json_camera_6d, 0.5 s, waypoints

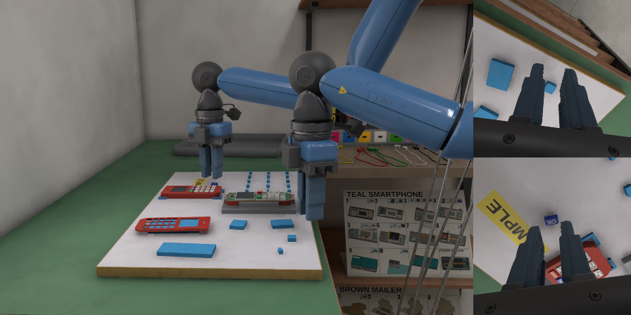R -59 36 1055, 3 98 22, 86 9 -50, 20. L 124 88 740, 2 97 22, 25 21 -95, 20. Base. Camera 322, -3 -97 -22
{"right": {"position": [-0.059, 0.036, 1.055], "rotation": [0.508, -0.202, 0.837, 0.861, 0.091, -0.501], "gripper": 0.020}, "left": {"position": [0.124, 0.088, 0.740], "rotation": [0.968, -0.077, 0.237, 0.249, 0.209, -0.946], "gripper": 0.020}, "base": [0.000, 0.000, 0.000]}

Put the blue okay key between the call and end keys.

{"right": {"position": [-0.058, 0.054, 1.058], "rotation": [0.511, -0.204, 0.835, 0.859, 0.095, -0.502], "gripper": 0.020}, "left": {"position": [0.125, 0.088, 0.740], "rotation": [0.968, -0.077, 0.237, 0.249, 0.209, -0.946], "gripper": 0.020}, "base": [0.000, 0.000, 0.000]}
